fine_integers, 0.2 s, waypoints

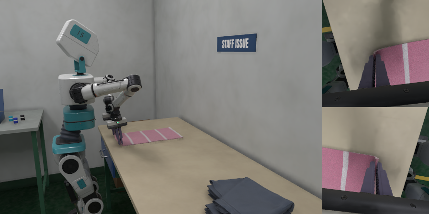R 293 -94 822, 12 0 -99, -99 0 -12, 5. L 293 131 823, 12 0 -99, 99 0 12, 4. Base. Camera -21 -1814 1441, 33 92 -21, 94 -34 -2
29302,-9444,82159,-21604,21513,-1281,478,29331,13081,82296,21597,21584,1319,401,0,0,0

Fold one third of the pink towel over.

29169,-9465,84060,-21668,21568,-1312,461,29115,13107,84097,21622,21607,1257,485,-6,5,3
